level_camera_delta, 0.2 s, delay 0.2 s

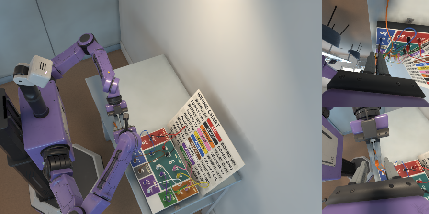R -98 1238 656, -22 71 67, 95 -1 32, 48. L -107 1290 691, 23 71 -67, 95 0 32, 10. Base. Camera 1454, 5 84 53, 100 -6 0

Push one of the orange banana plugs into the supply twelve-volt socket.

R499526503 L500500500500500500490 B500500500
